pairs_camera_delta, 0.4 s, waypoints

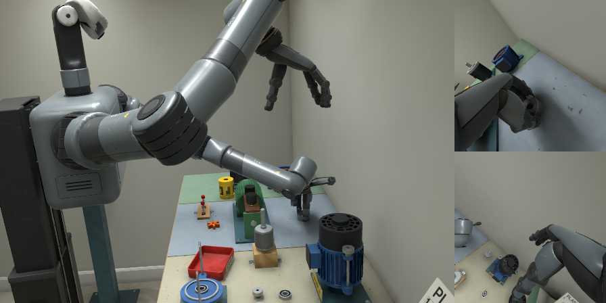R 151 -108 952, 7 95 30, 99 -11 13, 96, tips 17 -13 122, 29 106 123, 6 107 125, -18 107 121. L 259 210 1450, 7 95 29, -2 29 -96, 37, tips 16 -21 124, 26 -74 124, 6 -74 124, -13 -40 61. Camera 668, -7 -95 -30

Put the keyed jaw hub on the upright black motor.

R: position x=+0 y=+0 z=+0 | L: position x=-4 y=-35 z=-8 rotation rx=+0.1 ry=+1.4 rz=+0.5 grip=-15 thumb thumb_x=+1 thumb_y=-9 thumb_z=-1 index index_x=-1 index_y=+6 index_z=-1 middle middle_x=+0 middle_y=+5 middle_z=-1 ring ring_x=+0 ring_y=-1 ring_z=-3
